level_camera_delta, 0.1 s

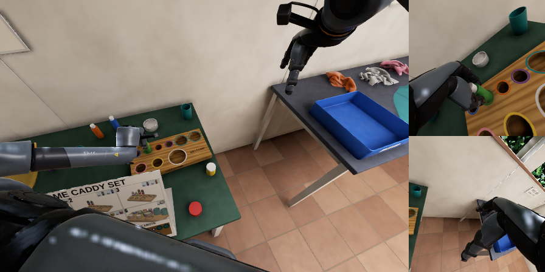R 220 234 382, 0 100 0, 28 0 96, 96, tips 17 -13 122, 29 106 123, 6 107 125, -18 107 121. L -289 642 453, 1 100 0, 36 0 -93, 25, tips 17 -26 123, 25 -67 125, 6 -67 124, -13 -42 57. Base. Head 16 52. Camera 731, 0 79 62, 100 0 0

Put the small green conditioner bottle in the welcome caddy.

R500500500500500500500t500500500 L500507499500500500485t501489498i500506498m500504499r500501500 B500500500
